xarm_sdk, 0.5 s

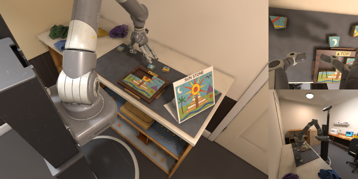R 586 249 893, 0 -5 -100, 17 -98 5, 39, tips 0 -32 158, 30 125 157, 0 30 160, -30 124 157. Base. Camera -64 -411 1570, 46 49 -74, 75 -66 3
arm.set_servo_cartesian([585.6, 248.7, 893.0, 177.0, 0.3, 9.6])
arm.set_gripper_position(219)
arm.move_thumb(0.0, -32.3, 157.7)
arm.move_index(30.3, 124.9, 156.6)
arm.move_middle(0.0, 30.2, 160.3)
arm.move_ring(-30.3, 124.4, 157.3)
base.move(0.0, 0.0, 0.0)

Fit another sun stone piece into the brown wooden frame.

arm.set_servo_cartesian([627.1, 326.5, 888.7, 177.1, 0.2, -35.4])
arm.set_gripper_position(220)
arm.move_thumb(0.0, -32.3, 158.5)
arm.move_index(30.3, 124.8, 157.2)
arm.move_middle(0.0, 30.8, 160.4)
arm.move_ring(-30.3, 124.0, 157.7)
base.move(-0.1, 0.0, 0.0)
